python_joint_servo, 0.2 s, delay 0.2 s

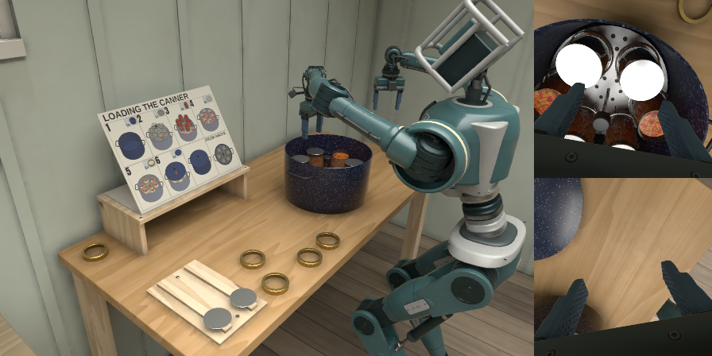R joints 117 69 -104 95 -79 101 -106, 440 -401 250, -1 0 -100, -75 -66 1, 80. L joints 107 -1 -105 54 113 -88 52, 546 -20 220, 0 0 -100, -1 -100 0, 79. Torso joints 308. Base. Camera -249 1210 765, 56 -69 -45, -77 -64 1
right.servo_j([2.046, 1.199, -1.814, 1.653, -1.383, 1.767, -1.842])
right.gripper.move(0.080)
left.servo_j([1.869, -0.014, -1.833, 0.943, 1.967, -1.542, 0.905])
left.gripper.move(0.079)
torso.move(0.308)
base.move(0.000, 0.000, 0.000)

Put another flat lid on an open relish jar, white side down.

right.servo_j([2.047, 1.198, -1.814, 1.652, -1.383, 1.769, -1.842])
left.servo_j([1.926, 0.326, -1.860, 1.267, 1.943, -1.518, 0.877])
